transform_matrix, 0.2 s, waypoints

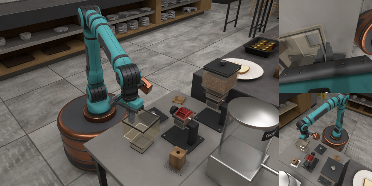R 619 -404 122, 0 0 -100, -98 17 0, 5. Camera 1035 -1035 752, -42 72 -54, 87 49 -3
matrix: -0.173 -0.985 0.000 0.619 -0.985 0.173 -0.001 -0.404 0.001 0.000 -1.000 0.122; gripper: 0.005

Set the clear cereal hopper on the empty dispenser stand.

matrix: -0.173 -0.985 0.000 0.619 -0.985 0.173 -0.001 -0.404 0.001 -0.001 -1.000 0.129; gripper: 0.000
